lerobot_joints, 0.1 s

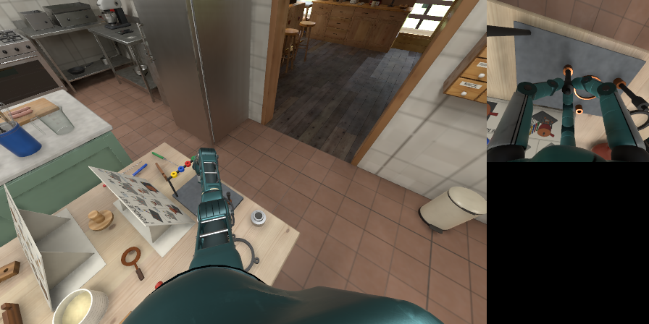R joints 12 43 49 18 -56 150, 660 -99 905, 0 0 -100, -98 -21 0, 14, tips 0 -16 152, 14 8 152, -12 7 153. Torso joints 751. Base. Head -26 49. Camera 102 -34 1643, 59 -29 -75, -43 -90 0
{"j1.pos": 12.5, "j2.pos": 43.0, "j3.pos": 49.4, "j4.pos": 18.5, "j5.pos": -56.2, "j6.pos": 150.2, "grip.pos": 10, "thumb_x.pos": 0.0, "thumb_y.pos": -16.1, "thumb_z.pos": 151.5, "index_x.pos": 14.2, "index_y.pos": 8.2, "index_z.pos": 151.8, "middle_x.pos": -11.9, "middle_y.pos": 6.9, "middle_z.pos": 152.5, "t1.pos": 750.9, "forward.pos": 0.0, "left.pos": 0.0, "turn_left.pos": 0.0, "pan.pos": -25.7, "tilt.pos": 48.7}

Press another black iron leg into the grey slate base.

{"j1.pos": 12.4, "j2.pos": 43.1, "j3.pos": 49.6, "j4.pos": 18.4, "j5.pos": -56.3, "j6.pos": 150.3, "grip.pos": 1, "thumb_x.pos": 0.0, "thumb_y.pos": -17.1, "thumb_z.pos": 151.5, "index_x.pos": 15.2, "index_y.pos": 8.2, "index_z.pos": 151.8, "middle_x.pos": -12.9, "middle_y.pos": 6.9, "middle_z.pos": 152.5, "t1.pos": 751.2, "forward.pos": 0.0, "left.pos": 0.0, "turn_left.pos": 0.0, "pan.pos": -25.6, "tilt.pos": 48.7}
